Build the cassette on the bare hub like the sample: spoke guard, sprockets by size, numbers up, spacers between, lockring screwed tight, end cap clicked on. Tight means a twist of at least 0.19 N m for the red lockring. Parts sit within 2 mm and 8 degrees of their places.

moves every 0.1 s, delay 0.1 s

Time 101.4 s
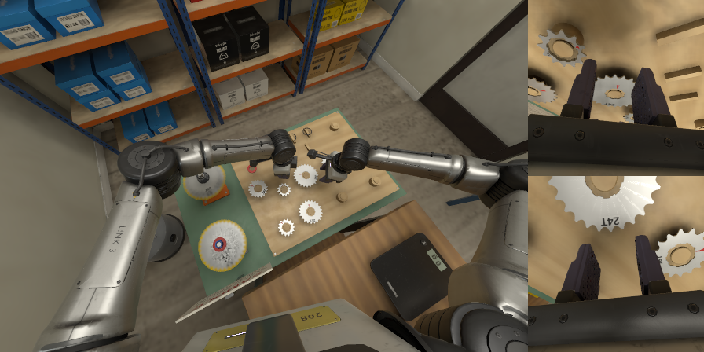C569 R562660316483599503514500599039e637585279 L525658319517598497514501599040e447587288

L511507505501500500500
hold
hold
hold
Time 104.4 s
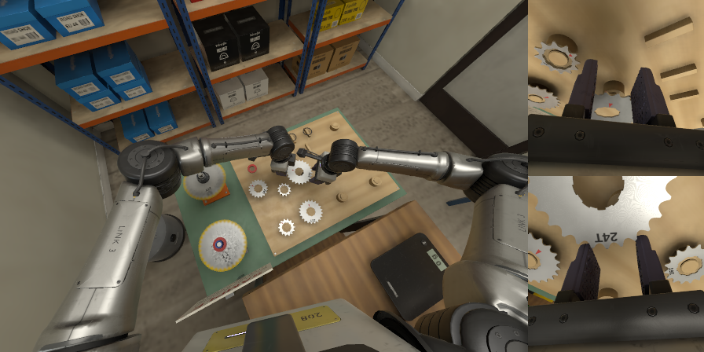C569 R549655313485599505525499597040e630588286 L518655321516599496524500597038e441585288

R444475488500512502500 L456475498500513499500
R444475488500512501500 L457476498499513499500e460481492
R444475489500512501500 L457476498499513499500e463481491
R443475489500512502500 L457476498500513499500e462483488
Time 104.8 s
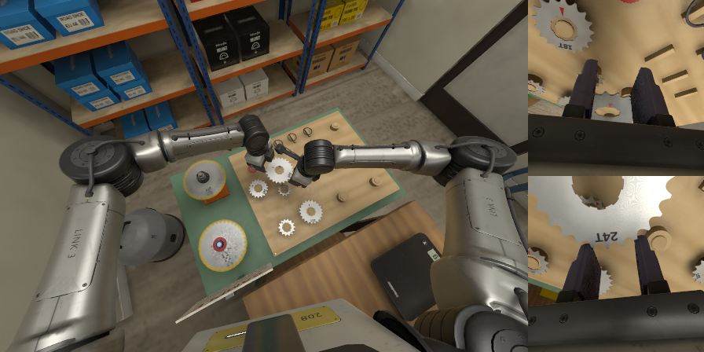C569 R528645308486599507542499591038e615589297 L499645321515599493541500591038e423577286

R444475489500512502500 L458476497500513499500e463486486
R444475489500512501500 L459477496499513499500e467486486
R443477490500512501500 L458478497499513499500e466487483
R442480490501513502500 L457481497499513499500e469490483
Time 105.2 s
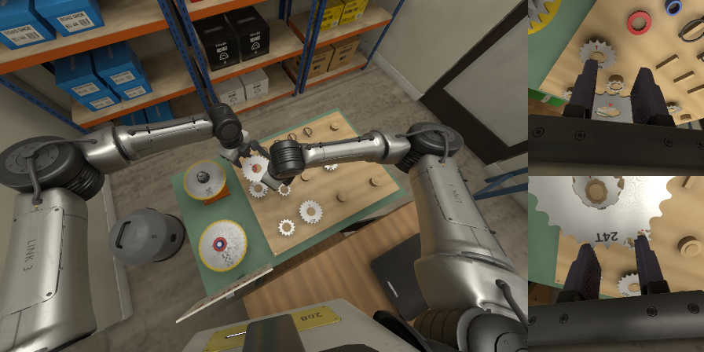C569 R506636302487599510557500582038e594590307 L480636320513599491557500582038e408571280

R441484490501513502500 L457485496499514499500e469492481
R441489490500513501500 L457490495499514499500e470493480
R440493491500513501500 L457495495500513499500e471495479
R440495491501513502500 L456498495500513499500e474496480
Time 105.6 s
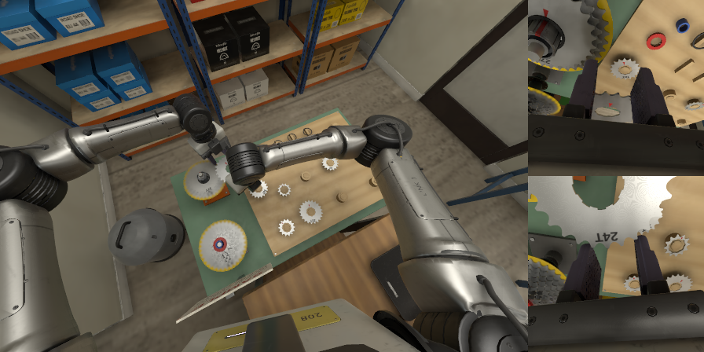C569 R484630297489599512571499570038e568591311 L461629320511599488571500570038e396567273

R443498492501512502500 L459500494499513499500
R449501493501511501500 L464503494499512499500
R465508497501507501500 L477509495499508499500
R482514500501504501500 L490516496499504499500
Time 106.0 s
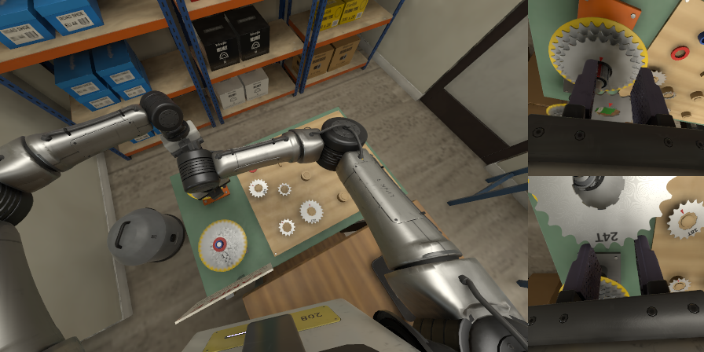C569 R462628293491599514582499557038e544591308 L444628319509599486582500557038e387565265

R495517503 L500520497
R498516504 L503519497
R498511504 L502512497
hold
